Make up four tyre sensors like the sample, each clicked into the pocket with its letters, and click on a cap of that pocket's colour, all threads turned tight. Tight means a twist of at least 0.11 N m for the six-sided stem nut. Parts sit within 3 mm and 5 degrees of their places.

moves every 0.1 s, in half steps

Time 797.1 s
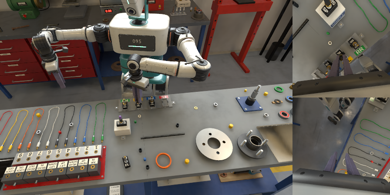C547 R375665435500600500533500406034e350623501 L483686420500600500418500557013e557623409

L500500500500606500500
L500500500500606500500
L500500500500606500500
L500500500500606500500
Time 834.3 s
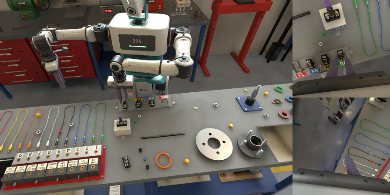C547 R375665435500600500533500406034e350623501 L463686419500600500400500504023e537619409

L500500500500394500500
L500500500500402500500e499488502
L500500500500440500500
L500498500500478500500
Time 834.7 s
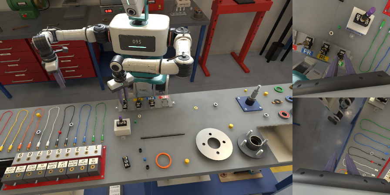C547 R375665435500600500533500406034e350624501 L463686418500600500420500441023e537617409

hold
L500500500501500498477
hold
hold
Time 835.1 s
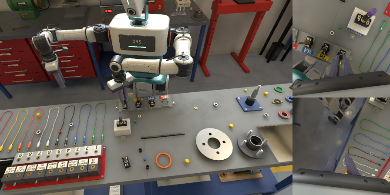C547 R375665435500600500533500406034e350623501 L463686418501600500420501440014e537617409

hold
L500500500500508500500
L500500500500546500500
L500500500502584501500
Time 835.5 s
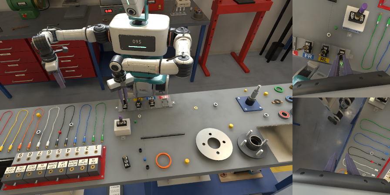C547 R375665435500600500533500406034e350623501 L463686418501600500408500461013e537617409

L500500500502602501500
L500502500500606500500
L500500500500606500500
L500500500500606500500
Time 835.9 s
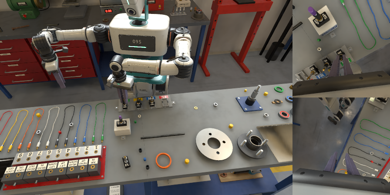C547 R375665435500600500533500406034e350623501 L463686418500600500404500529013e537618409

L500500500502606501500
L500500500500606500500
L500502500500604500500
L500502500500604500500
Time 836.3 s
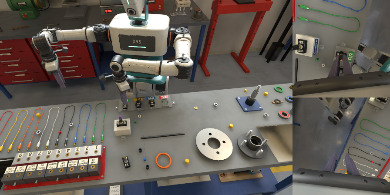C547 R375665435500600500533500406034e350623501 L463686418500600500463500593013e537620409

L500500500500606500500
L500500500500606500500
L500500500500606500500
L500500500500606500500
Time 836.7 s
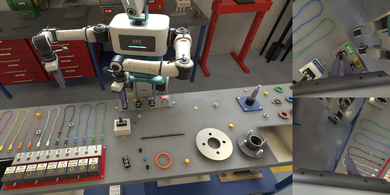C547 R375665435500600500533500406034e350623501 L463686418500600500542501591013e537620409

L500502500501606498500
L500502500501606498500
L500500500500606500500
L500500500500606500500
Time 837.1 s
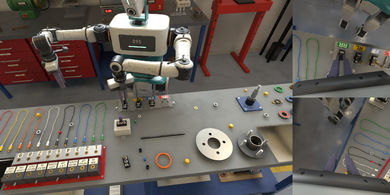C547 R375665435500600500533500406034e350623501 L463686418500600500594500533013e537621409

L500500500500604500500
L500500500500604500500
L500500500500606500500
L500500500500606500500
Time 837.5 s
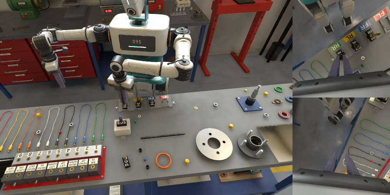C547 R375665435500600500533500406034e350623501 L463686418500600500589500455013e537622409

L500500500500606500500
L500500500500606500500
L500500500500606500500
L500502500500598500500
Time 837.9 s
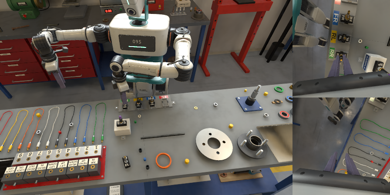C547 R375665435500600500533500406034e350623501 L463686418500600500530500405013e537622409

L500500500500560500500
L500500500500522500500
hold
hold
L500500500500500500510
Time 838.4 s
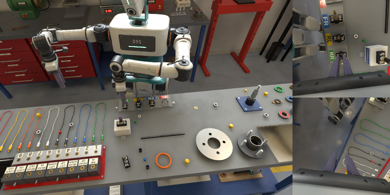C547 R375665435500600500533500406034e350623501 L463686418500600500512500401013e537623409

hold
hold
hold
L500500500500492500500
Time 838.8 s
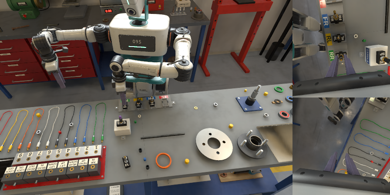C547 R375665435500600500533500406034e350623501 L463686418500600500512500401023e537623409

L500500500500454500500
L500500500500414500500
L500500500500398500500
L500500500500396500500
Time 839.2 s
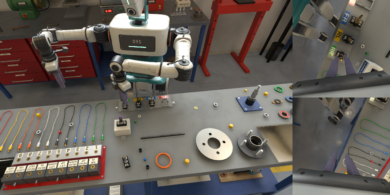C547 R375665435500600500533500406034e350623501 L463686418500600500569500427023e537622409

L500500500500394500500
L500500500500394500500
L500500500500394500500
L500500500500394500500
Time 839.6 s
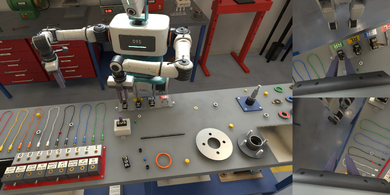C547 R375665435500600500533500406034e350623501 L463686418500600500600500499023e537622409

L500500500500394500500
L499500502500394500500
L499500502500394500500
L500500500500394500500
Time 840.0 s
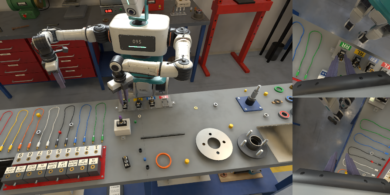C547 R375665435500600500533500406034e350623501 L463686419500600500570500572023e537621409

L500500500500394500500
L500500500500394500500
L500500500500394500500
L500500500500394500500
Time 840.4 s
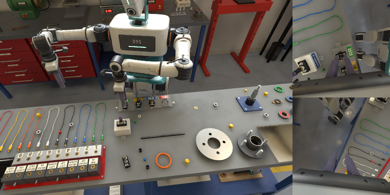C547 R375665435500600500533500406034e350623501 L462686419500600500496500600023e537621409

L501500498500394500500e503492500
L501500498500394500500
L500502500500396500500
L499502502500396500500
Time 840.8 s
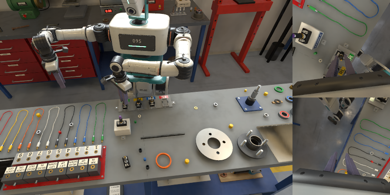C547 R375665435500600500533500406034e350623501 L463686418500600501433500574023e537620409

L500500500498394499500
L500498500498394499500
L500498500500394500500
L500500500500394500500
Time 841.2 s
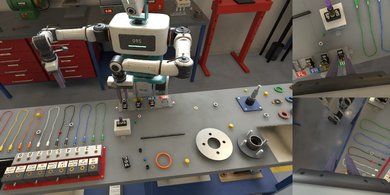C547 R375665435500600500533500406034e350623501 L463686419500600500400500503023e537619409

L500500500500394500500
L500500500500402500500e499488502
L500500500500438500500
L500500500
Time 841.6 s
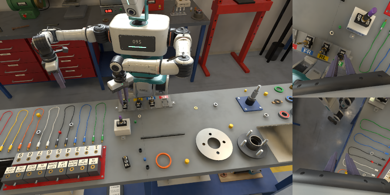C547 R375666435500600500533500406034e350624501 L463686418500600500420500440023e537617409

hold
L500500500500500500477
hold
hold
hold
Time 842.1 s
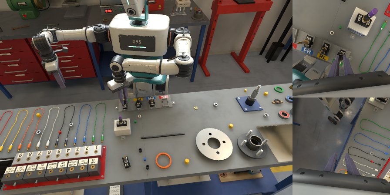C547 R375665435500600500533500406034e350624501 L463686418500600500421500439015e537617409

hold
L500500500
L500500500500508500500
L500500500500546500500
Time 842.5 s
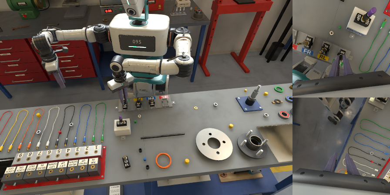C547 R375665435500600500533500406034e350624501 L463686419500600500417500445013e537617409

L500500500500586500500
L500500500500602500500
L500500500500604500500
L500500500500606500500
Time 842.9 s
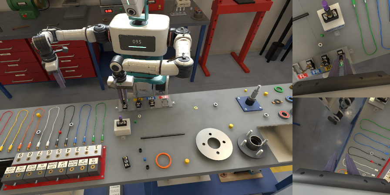C547 R376665435500600500533500406034e350624501 L463686419500600500402500518013e537618409

L500500500500606500500
L500500500500606500500
L500500500500606500500
L500500500500606500500
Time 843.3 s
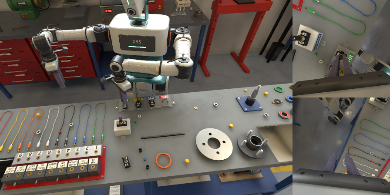C547 R375665435500600500533500406034e350624501 L463686418500600500437500578013e537620409

L500500500500606500500
L500500500500606500500
L500500500500606500500
L500500500500606500500
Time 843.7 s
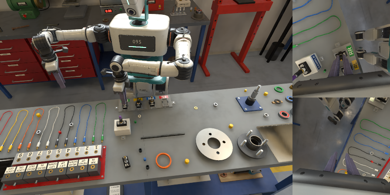C547 R375665435500600500533500406034e350624501 L463686418500600500512500599013e537620409

L500500500500606500500
L500500500500606500500
L500500500500606500500
L499500502500606500500
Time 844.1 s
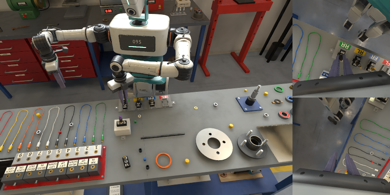C547 R375665435500600500533500406034e350624501 L463686418500600500586500551013e537621409

L499500502500604500500
L499500502500606500500
L500500500500606500500
L500500500500606500500
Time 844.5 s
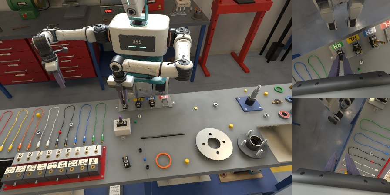C547 R375665435500600500533500406034e350624501 L463686418500600500599500484013e537622409

L500500500500606500500
L500500500500606500500
L500500500500606500500
L500500500500606500500
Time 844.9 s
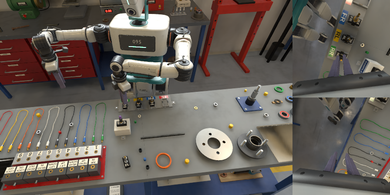C547 R375665435500600500533500406034e350624501 L463686418500600500557500418013e537622409

L500500500500598500500
L500500500500560500500
L500500500500522500500
hold
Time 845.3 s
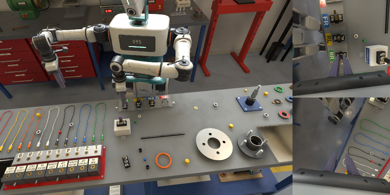C547 R375665435500600500533500406034e350624501 L463686418500600500512500401013e537623409

hold
L500500500500498500510
hold
hold
hold
